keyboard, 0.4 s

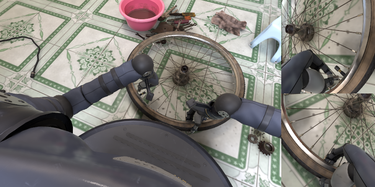R 212 641 190, -18 87 -47, 1 47 88, 35, tips 14 20 124, 23 70 126, 7 69 125, -10 43 56, -22 41 51. L 6 622 365, -48 87 14, -86 -42 -30, 0, tips 14 -39 123, 16 -55 125, 6 -45 62, -10 -43 56, -22 -42 51. Camera 702, 0 88 47, 100 0 0

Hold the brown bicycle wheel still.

R> x15 L> d3 f2 s5 i13 e2 j7
